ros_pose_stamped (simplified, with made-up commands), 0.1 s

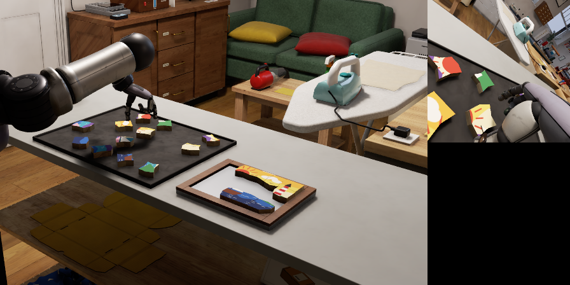R 579 -187 908, 0 0 -100, 54 -84 0, 47, tips 13 -1 105, 13 80 105, 5 37 62, -8 34 55. Base. Camera -913 -849 1522, 88 26 -39, 29 -96 3
pose: {position: {x: 0.5795, y: -0.1868, z: 0.9081}, orientation: {x: 0.960, y: 0.279, z: -0.001, w: 0.002}}
gripper: {position: 0.0471}
thumb: {thumb_x: 0.0126, thumb_y: -0.0010, thumb_z: 0.1046}
index: {index_x: 0.0128, index_y: 0.0805, index_z: 0.1050}
middle: {middle_x: 0.0054, middle_y: 0.0369, middle_z: 0.0620}
ring: {ring_x: -0.0081, ring_y: 0.0335, ring_z: 0.0552}
base: {forward: 0.0000, left: 0.0000, turn_left: 0.000}

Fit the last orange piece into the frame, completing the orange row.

pose: {position: {x: 0.5989, y: -0.1406, z: 0.9010}, orientation: {x: 0.968, y: 0.250, z: -0.001, w: 0.001}}
gripper: {position: 0.0474}
index: {index_x: 0.0126, index_y: 0.0810, index_z: 0.1051}
middle: {middle_x: 0.0054, middle_y: 0.0368, middle_z: 0.0613}
ring: {ring_x: -0.0081, ring_y: 0.0335, ring_z: 0.0553}
base: {forward: -0.0001, left: 0.0002, turn_left: 0.000}
